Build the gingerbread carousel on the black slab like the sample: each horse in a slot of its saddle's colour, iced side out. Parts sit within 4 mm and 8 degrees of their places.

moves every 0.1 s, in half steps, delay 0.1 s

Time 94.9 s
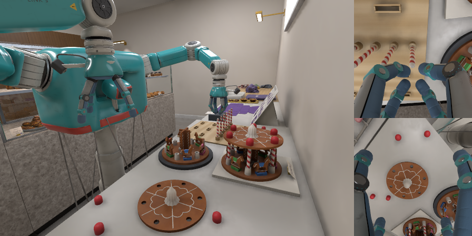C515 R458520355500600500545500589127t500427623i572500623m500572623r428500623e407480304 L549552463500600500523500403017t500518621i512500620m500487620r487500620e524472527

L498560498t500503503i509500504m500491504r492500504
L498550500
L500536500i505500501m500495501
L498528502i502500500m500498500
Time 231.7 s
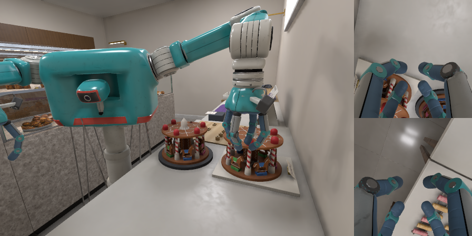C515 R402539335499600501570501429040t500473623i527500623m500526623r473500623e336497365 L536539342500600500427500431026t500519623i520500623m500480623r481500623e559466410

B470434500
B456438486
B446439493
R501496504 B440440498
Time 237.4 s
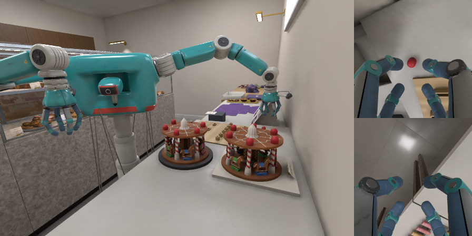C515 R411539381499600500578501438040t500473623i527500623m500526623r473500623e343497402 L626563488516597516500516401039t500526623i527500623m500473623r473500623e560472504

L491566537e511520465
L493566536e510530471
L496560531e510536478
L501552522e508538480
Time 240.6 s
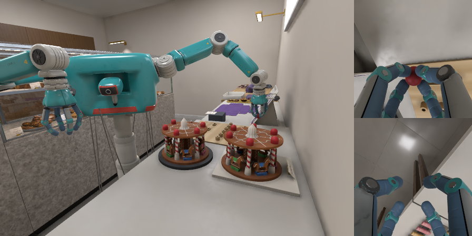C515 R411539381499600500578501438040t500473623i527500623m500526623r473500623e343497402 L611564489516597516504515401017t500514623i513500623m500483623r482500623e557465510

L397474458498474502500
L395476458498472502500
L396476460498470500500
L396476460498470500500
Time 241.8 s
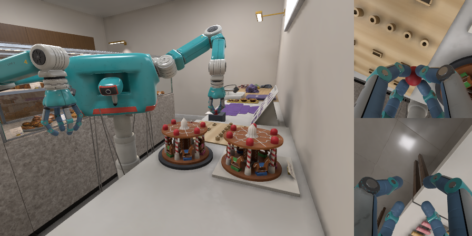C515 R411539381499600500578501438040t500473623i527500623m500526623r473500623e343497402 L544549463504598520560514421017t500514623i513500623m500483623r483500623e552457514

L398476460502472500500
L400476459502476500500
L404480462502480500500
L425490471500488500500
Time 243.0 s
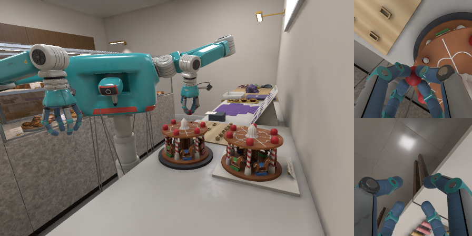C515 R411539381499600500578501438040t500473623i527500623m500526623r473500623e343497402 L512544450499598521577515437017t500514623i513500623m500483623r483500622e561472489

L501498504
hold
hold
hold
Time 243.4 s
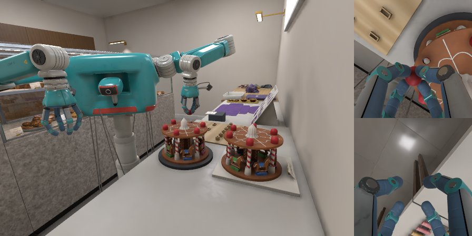C515 R411539381499600500578501438040t500473623i527500623m500526623r473500623e343497402 L512544450499598521576515437017t500514623i513500623m500483623r483500622e561472490

L508500488e508534498
L512504477498500500500
L510516482t500492496i487499494m499514494r513499494
L504522491i487499494m499514494r513499494
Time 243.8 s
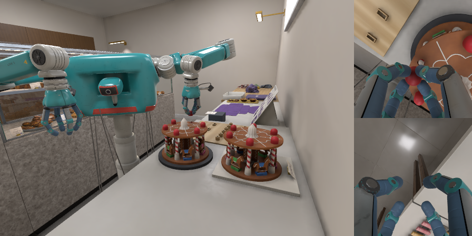C515 R411539381499600500578501438040t500473623i527500623m500526623r473500623e343497402 L514545447498598521577515437017t500514623i513500623m500483623r483500622e562476489

L500520500i487499493m499514493r513499493
L498516502i487499493m499514493r513499493
L500512502i487499493m499514494r513499494
L500510502i487499493m499513494r513499494
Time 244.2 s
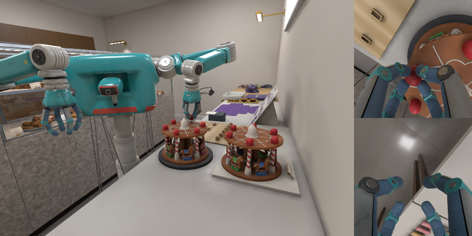C515 R411539381499600500578501438040t500473623i527500623m500526623r473500623e343497402 L514550447498598521577514437017t500514623i513500623m500484623r483500622e563480488

L500508502i487499493m499513494r513499494
L500508502i487499493m499514493r513499493
Li487499493m499514493r513499493
Li487499493m499514493r513499493
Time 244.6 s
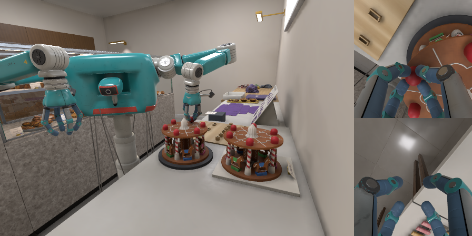C515 R411539381499600500578501438040t500473623i527500623m500526623r473500623e343497402 L514552447498598521577514437017t500514623i513500623m500484623r483500622e563481488

Li487498493m499514494r513499494
Li487498493m499513494r513499494
L498498500t500494497i490499495m499510495r510499495
L498502500t500498499i497500498m500504498r503500498
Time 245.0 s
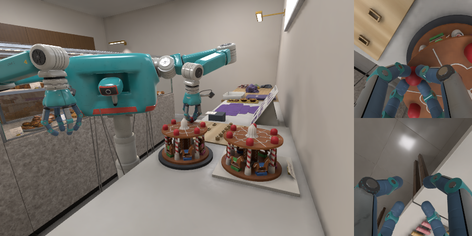C515 R411539381499600500578501438040t500473623i527500623m500526623r473500623e343497402 L514552447498598520577514437017t500514623i513500623m500483623r482500622e563482488

L500504502t500501500i501500500m500499500r499500500
L500504502t500502500i502500500m500498500r498500500
L500500502t500503500i503500500m500497500r497500500
Lt500504500i504500500m500496500r496500500
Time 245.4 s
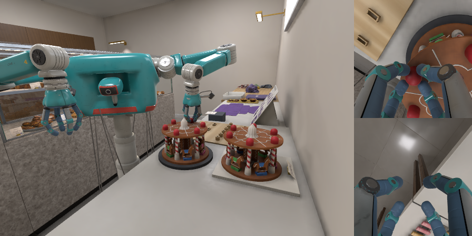C515 R411539381499600500578501438040t500473623i527500623m500526623r473500623e343497402 L514554447498598520577514437021t500516623i515500624m500481623r480500623e563482487

Lt500510500i512500500m500491500r491500501
Lm500493500r493500501
L500494502i508500500r496500501
L500482502r499500500
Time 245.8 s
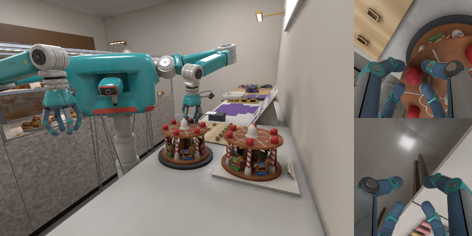C515 R411539381499600500578501438040t500473623i527500623m500526623r473500623e343497402 L514553447498598521577514437037t500525623i524500623m500475623r474500623e563482487

L500468502t500501500
L507456505
L520452508500498498500
L547456519495482497500
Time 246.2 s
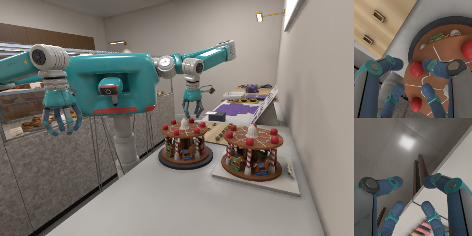C515 R411539381499600500578501438040t500473623i527500623m500526623r473500623e343497402 L516547447499598520577514437039t500526623i526500624m500473623r473500623e562478489

L571462528493464493500
L583466536490450490500
L587470537486444491500e427396580
L589472537486440491500e429422572
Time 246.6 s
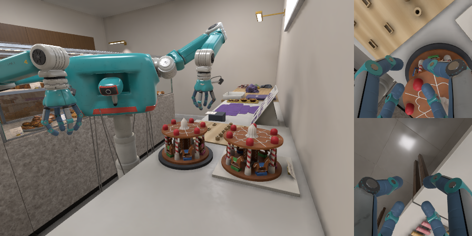C515 R411539381499600500578501438040t500473623i527500623m500526623r473500623e343497402 L531539453499599514592506461040t500526623i526500624m500473623r473500623e553455505

L591472534486440493500
L589472535487442495500
L582472532487448495500
L564478526491464498500
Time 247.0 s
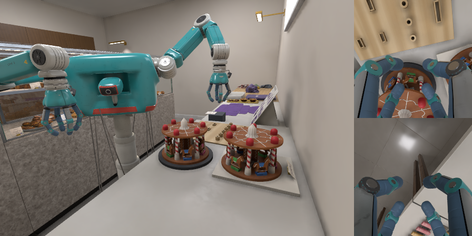C515 R411539381499600500578501438040t500473623i527500623m500526623r473500623e343497402 L550534460499600503600500503040t500526623i526500624m500473623r473500623e539442518

L545484519496482499500
L525492511
hold
hold
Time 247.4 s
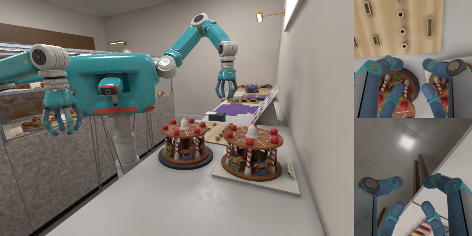C515 R411539381499600500578501438040t500473623i527500623m500526623r473500623e343497402 L558531463500600500599500515040t500526623i526500624m500473623r473500623e536440522

hold
hold
hold
hold
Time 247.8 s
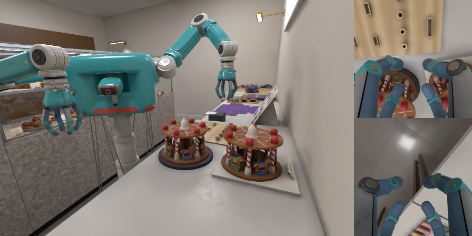C515 R411539381499600500578501438040t500473623i527500623m500526623r473500623e343497402 L558531463500600500599500515040t500526623i526500624m500473623r473500623e536440522

hold
hold
hold
hold
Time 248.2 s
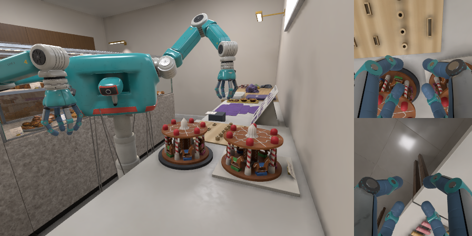C515 R411539381499600500578501438040t500473623i527500623m500526623r473500623e343497402 L558531463500600500599500515040t500526623i526500624m500473623r473500623e536440522

hold
hold
hold
hold
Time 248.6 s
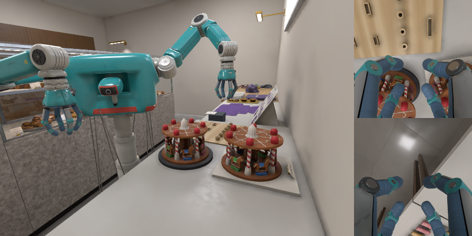C515 R411539381499600500578501438040t500473623i527500623m500526623r473500623e343497402 L558531463500600500599500515040t500526623i526500624m500473623r473500623e536440522

hold
hold
hold
hold
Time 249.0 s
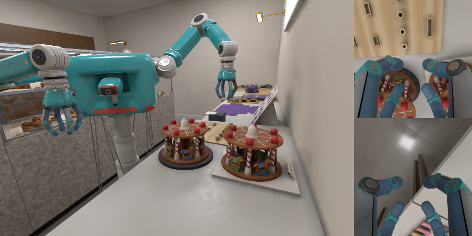C515 R411539381499600500578501438040t500473623i527500623m500526623r473500623e343497402 L558531463500600500599500515040t500526623i526500624m500473623r473500623e536440522

done
